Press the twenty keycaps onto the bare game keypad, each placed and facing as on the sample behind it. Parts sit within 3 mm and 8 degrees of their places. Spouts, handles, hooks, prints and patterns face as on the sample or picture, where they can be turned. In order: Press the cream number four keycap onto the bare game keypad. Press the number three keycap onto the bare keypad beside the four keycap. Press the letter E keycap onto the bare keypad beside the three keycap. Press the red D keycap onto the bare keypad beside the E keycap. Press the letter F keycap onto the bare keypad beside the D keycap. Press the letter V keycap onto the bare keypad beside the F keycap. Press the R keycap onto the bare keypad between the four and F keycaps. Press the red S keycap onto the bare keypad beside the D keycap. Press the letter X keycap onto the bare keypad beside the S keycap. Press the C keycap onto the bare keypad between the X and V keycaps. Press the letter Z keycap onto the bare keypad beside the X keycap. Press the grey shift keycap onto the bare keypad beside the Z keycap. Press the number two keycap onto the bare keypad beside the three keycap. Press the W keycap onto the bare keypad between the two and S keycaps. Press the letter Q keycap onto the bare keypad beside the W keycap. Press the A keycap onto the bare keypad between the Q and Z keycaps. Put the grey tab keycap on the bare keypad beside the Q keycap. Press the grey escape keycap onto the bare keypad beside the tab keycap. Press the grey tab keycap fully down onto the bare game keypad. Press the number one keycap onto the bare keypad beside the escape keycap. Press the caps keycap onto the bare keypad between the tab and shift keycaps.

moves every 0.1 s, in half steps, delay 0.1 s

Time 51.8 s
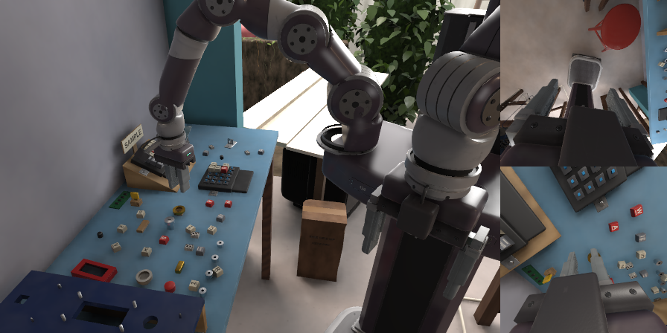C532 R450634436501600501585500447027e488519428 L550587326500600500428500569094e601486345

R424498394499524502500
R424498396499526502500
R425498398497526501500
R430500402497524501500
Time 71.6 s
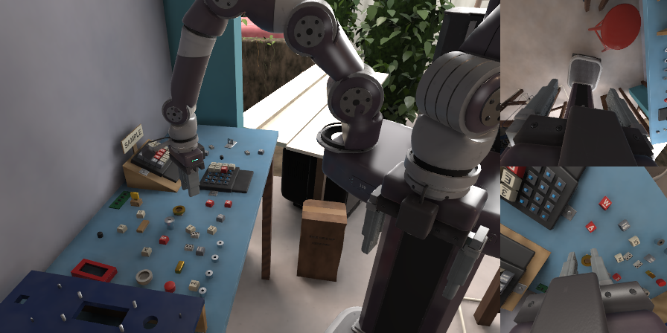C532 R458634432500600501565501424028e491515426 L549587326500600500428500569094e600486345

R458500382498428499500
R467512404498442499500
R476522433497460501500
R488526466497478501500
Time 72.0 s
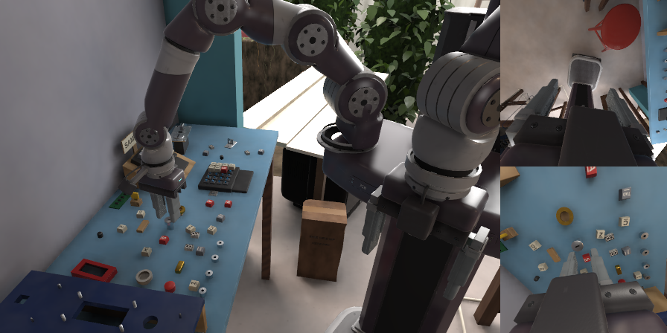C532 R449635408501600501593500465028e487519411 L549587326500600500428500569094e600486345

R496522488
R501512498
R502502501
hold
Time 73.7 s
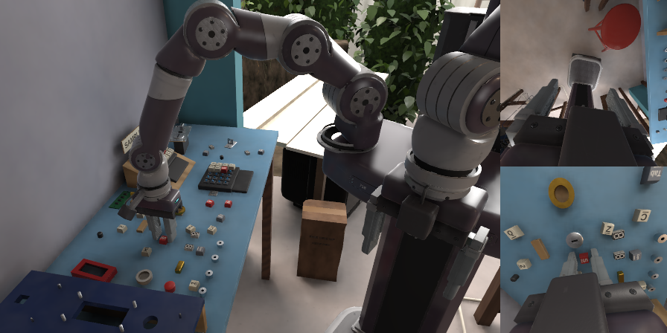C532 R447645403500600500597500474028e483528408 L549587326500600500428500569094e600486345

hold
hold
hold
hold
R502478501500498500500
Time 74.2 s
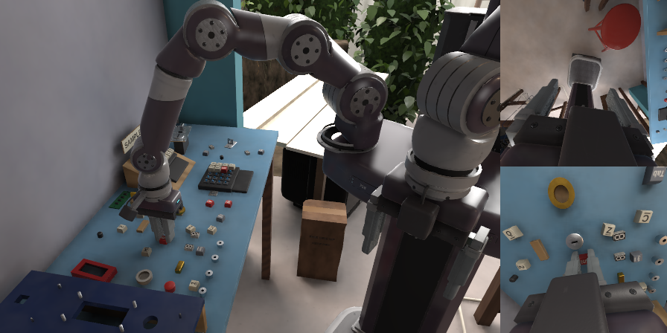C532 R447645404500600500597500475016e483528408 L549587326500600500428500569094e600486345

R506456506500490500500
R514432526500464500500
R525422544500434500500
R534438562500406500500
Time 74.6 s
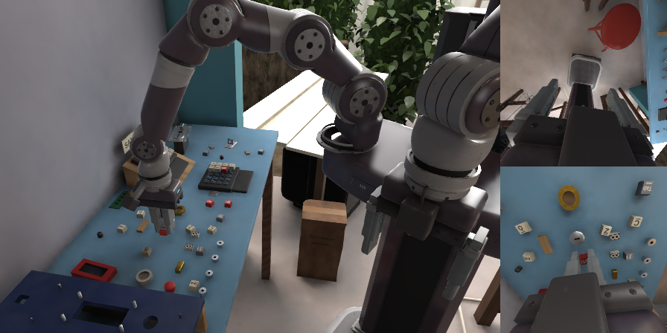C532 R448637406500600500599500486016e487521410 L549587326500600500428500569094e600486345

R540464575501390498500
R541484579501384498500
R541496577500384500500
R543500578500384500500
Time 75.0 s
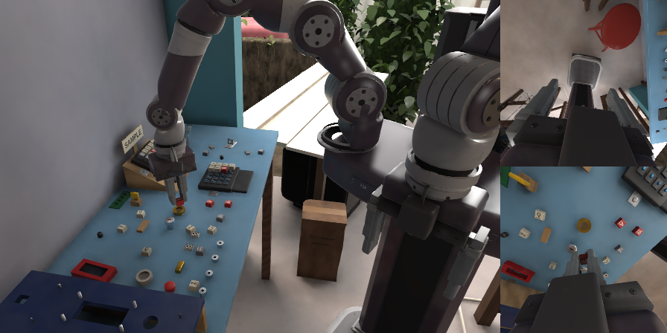C532 R456628421500600500581501558016e493512419 L550587326500600500428500569094e600486345

R543498578502384501500
R541498577502384501500
R541498577502384501500
R541500577503384499500
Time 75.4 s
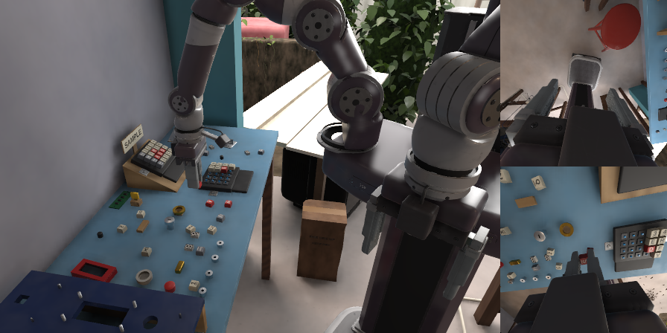C532 R464628437499600499508501600016e497509430 L550587326500600500428500569094e600486345

R541500579502382501500
R541500579502384501500
R542504576502386501500
R535518565503402499500
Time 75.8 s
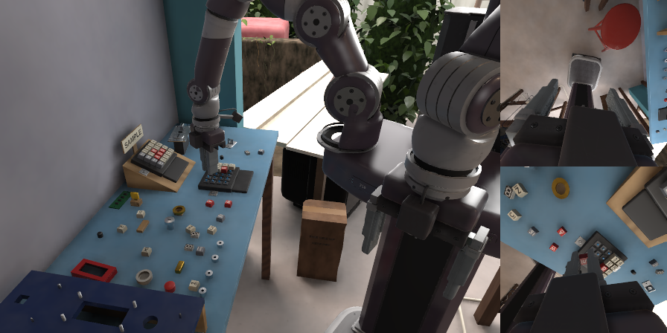C532 R472628454499600499429500571016e502509441 L549587326500600500428500569094e600486345

R527534550501424498500e493524546 Le500502500
R517536529500454500500
R509528511502480501500
R504514501
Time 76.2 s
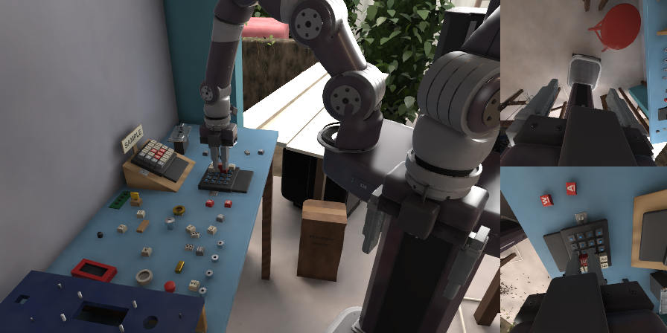C532 R478634465500600499402500522016e502513450 L550587326500600500428500569094e600486345

hold
R503498499
hold
R502500501500500500490
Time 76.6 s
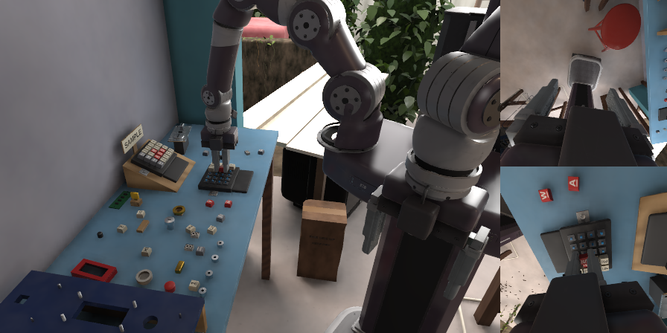C532 R479636465500600500402500519016e501514450 L550587326500600500428500569094e600486345

R500508500
R500514500
R500516500
R502514501
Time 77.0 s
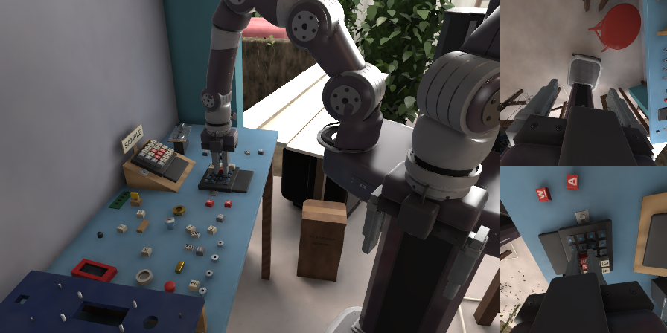C532 R478639465500600500402500519016e500516451 L550587326500600500428500569094e600486345

R503516499
R503518499
R503516499
hold
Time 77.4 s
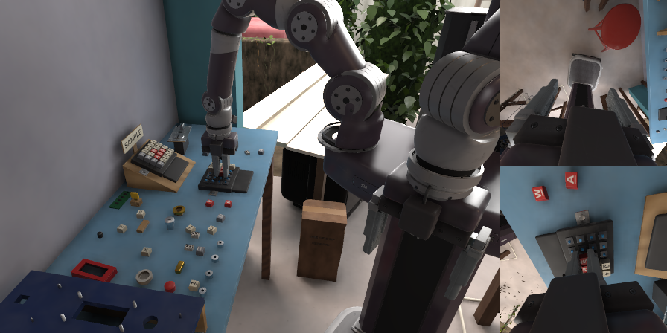C532 R478640465499600501402499519016e499518451 L550587326500600500428500569094e600486345

R503516499498502499500
hold
hold
R503508499498500499512
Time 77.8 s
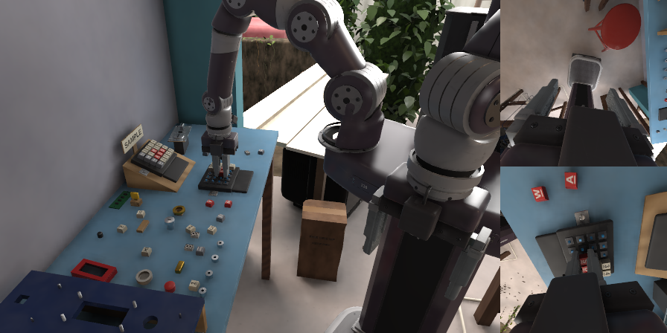C532 R478640465499600500402499520016e499518451 L550587326500600500428500569094e600486345

R503502499
R503498499
hold
R503496499
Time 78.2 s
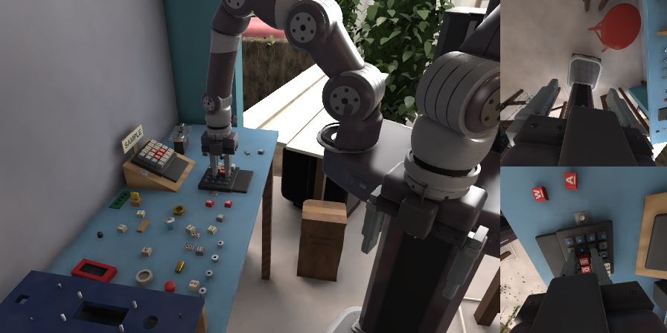C532 R478640465500600500402500520028e499518451 L549587326500600500428500569094e600486345

R503492497
R496478488
R486466472
R469468441
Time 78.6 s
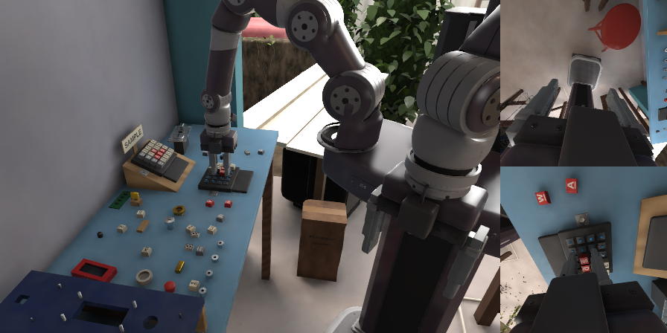C532 R477637463500600500402500520028e500516450 L550587326500600500428500569094e601486345

R454478410500498500500
R445488395
R441496387500498500500
R440500384
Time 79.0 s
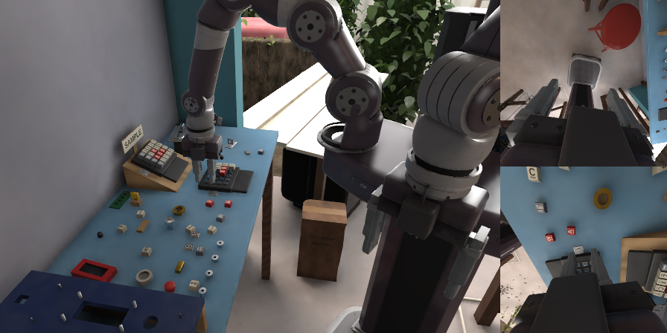C532 R467633445500600500402500519028e496513437 L550587326500600500428500569094e601486345

R440500384
R440498384497498501500
R440498384
R440498384
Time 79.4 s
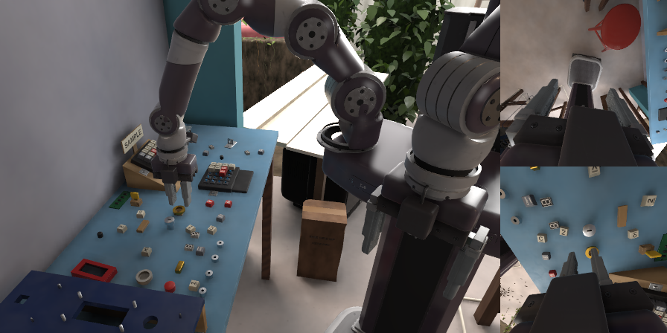C532 R453634420500600501402500518028e490516420 L549587326500600500428500569094e600486345

R441500387498498499500
R449512402
R461524423
R479528457
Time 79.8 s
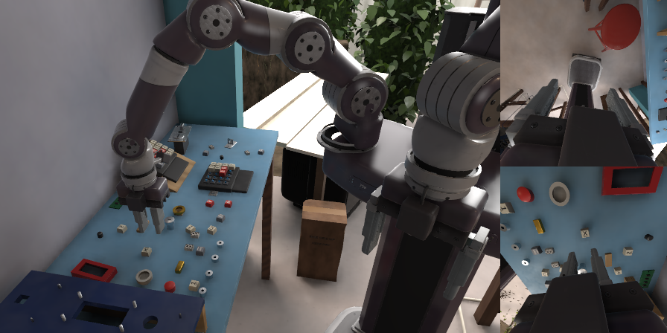C532 R441636398501600501401501517028e485523406 L549587326500600500428500569094e600486345

R493524485
R499514497
hold
hold
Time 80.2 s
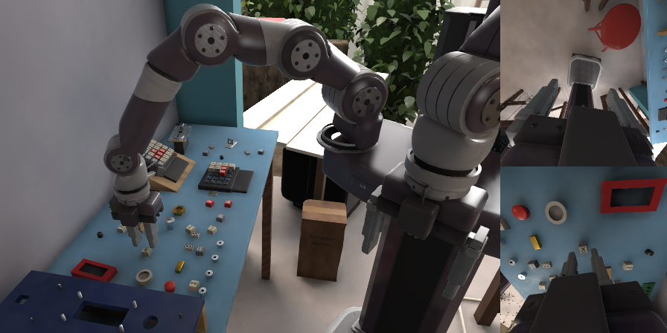C532 R439640394501600500401500517028e483529403 L549587326500600500428500569094e601486345

R503514499
R501530498
R500526500
R502512501499500502484
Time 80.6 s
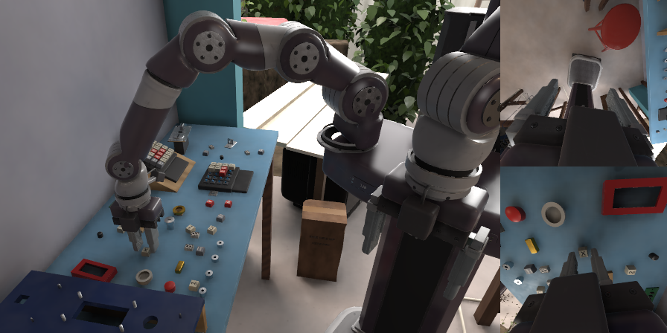C532 R439644394501600500401501517028e482532402 L549587326500600500428500569094e601486345

hold
hold
hold
hold
hold
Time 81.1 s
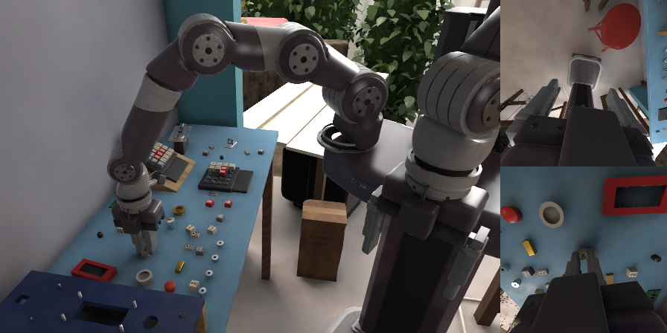C532 R439645394500600500401500517016e482533402 L550587326500600500428500569094e601486345

R506480506500502500500
R513458517500510500500
R527438539500524500500
R544434564501540498500
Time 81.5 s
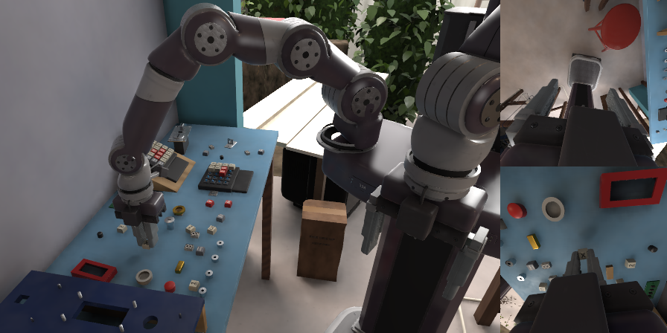C532 R440640397499600500403500523016e483529404 L549587326500600500428500569094e601486345

R557454587501556498500
R567482601503566499500
R571496609503568499500
R572498611501570498500
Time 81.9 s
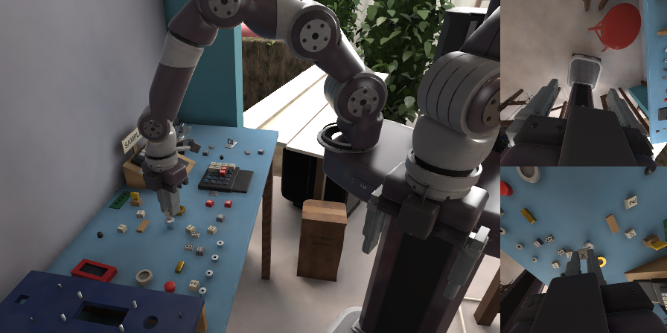C532 R453632416499600500420500560016e490516414 L550587326500600500428500569094e601486345

R574498612501572498500
R573498609503572499500
R573498609503572499500
R573500609503572499500
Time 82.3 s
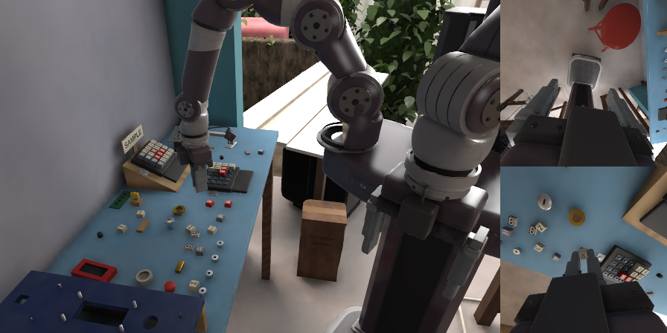C532 R468632439499600499462500592016e496511430 L549587326500600500428500569094e600486345

R569500606503568499500
R564500598501562498500
R551506574501548498500
R535512552503534499500
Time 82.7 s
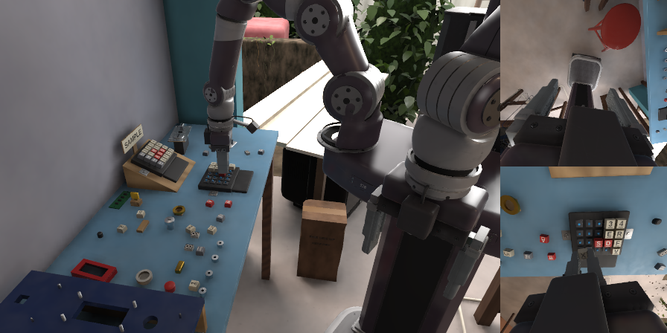C532 R482632461499600499508501600016e503510445 L550587326500600500428500569094e600486345

R518516527503518499500
R508516509
R502510501
hold
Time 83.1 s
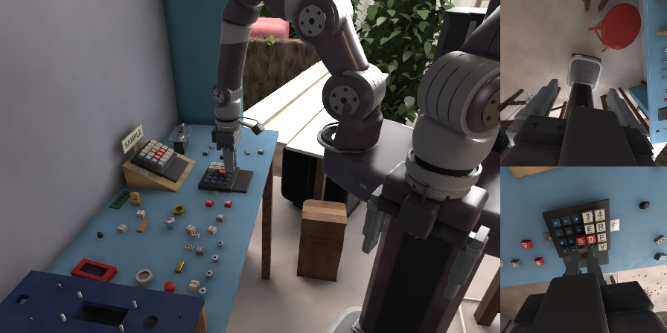C532 R485636466500600500519500598016e505512451 L550587326500600500428500569094e600486345

hold
hold
R500508500500500500490
R500518500
R500518500
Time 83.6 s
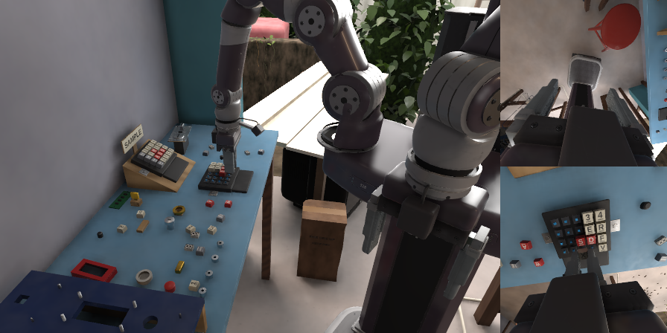C532 R485637466500600500519500598016e504514452 L550587326500600500428500569094e600486345

R501514498
R503516499e486512510 Le500502500
R503522499
R502518501
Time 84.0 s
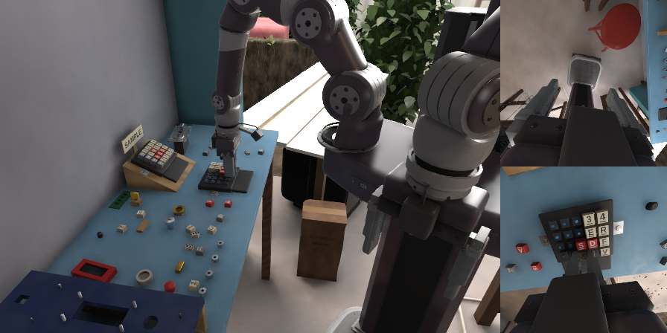C532 R485640465500600500519500598016e502516453 L550587326500600500428500569094e601486345

R502518501
hold
hold
R502508501501500498512
